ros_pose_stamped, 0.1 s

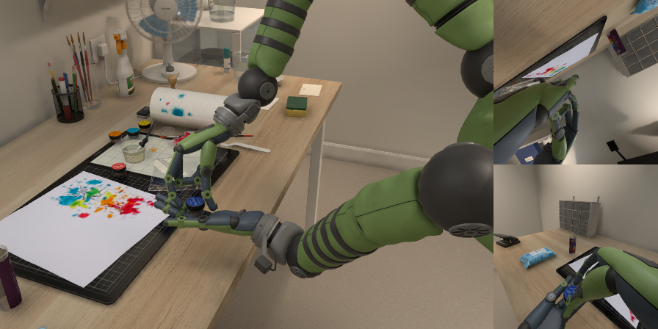R 578 -403 125, 26 41 -87, 94 -31 13, 29, tips 16 9 146, 15 71 144, 7 35 74. L 581 -394 192, 39 -42 82, -48 67 57, 31, tips 63 -122 85, 27 -162 113, 4 -174 119. Camera 821 330 646, -37 -78 -50, -90 43 1
right_pose: {position: {x: 0.5779, y: -0.4028, z: 0.1251}, orientation: {x: -0.775, y: -0.580, z: -0.235, w: 0.092}}
right_gripper: {position: 0.0293}
right_thumb: {thumb_x: 0.0162, thumb_y: 0.0087, thumb_z: 0.1463}
right_index: {index_x: 0.0148, index_y: 0.0711, index_z: 0.1440}
right_middle: {middle_x: 0.0065, middle_y: 0.0349, middle_z: 0.0741}
left_pose: {position: {x: 0.5808, y: -0.3936, z: 0.1916}, orientation: {x: 0.272, y: 0.124, z: 0.301, w: 0.905}}
left_gripper: {position: 0.0308}
left_thumb: {thumb_x: 0.0631, thumb_y: -0.1221, thumb_z: 0.0846}
left_index: {index_x: 0.0269, index_y: -0.1620, index_z: 0.1125}
left_middle: {middle_x: 0.0040, middle_y: -0.1737, middle_z: 0.1189}

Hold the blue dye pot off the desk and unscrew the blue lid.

right_gripper: {position: 0.0280}
right_thumb: {thumb_x: 0.0156, thumb_y: 0.0098, thumb_z: 0.1463}
right_index: {index_x: 0.0148, index_y: 0.0713, index_z: 0.1439}
right_middle: {middle_x: 0.0065, middle_y: 0.0349, middle_z: 0.0778}
left_gripper: {position: 0.0306}
left_thumb: {thumb_x: 0.0627, thumb_y: -0.1218, thumb_z: 0.0847}
left_index: {index_x: 0.0270, index_y: -0.1615, index_z: 0.1130}
left_middle: {middle_x: 0.0040, middle_y: -0.1738, middle_z: 0.1188}
